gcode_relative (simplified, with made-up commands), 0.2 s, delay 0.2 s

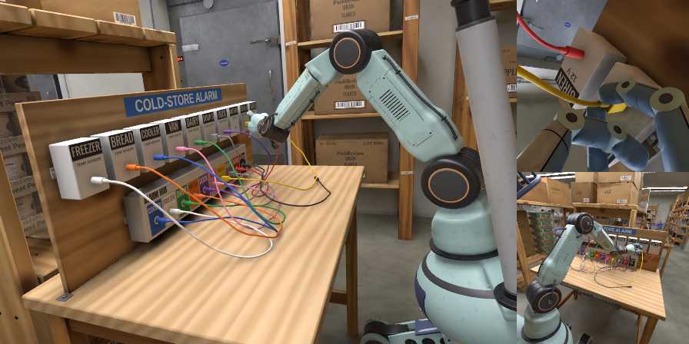R 611 -362 216, 63 -78 -1, 78 63 0, 16, tips 0 27 98, 12 -3 139, -9 -2 139. Base. Camera 106 854 371, 37 -89 -26, -93 -36 -8

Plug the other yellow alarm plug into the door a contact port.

G91 G1 X0.0 Y0.0 Z0.0 A0.0 B0.0 C0.0 S13.8
M100 (thumb) 0.0 0.3 1.1
M100 (index) 0.0 5.1 2.4
M100 (middle) -0.8 4.1 2.2
M100 (base) -0.4 0.1 0.0
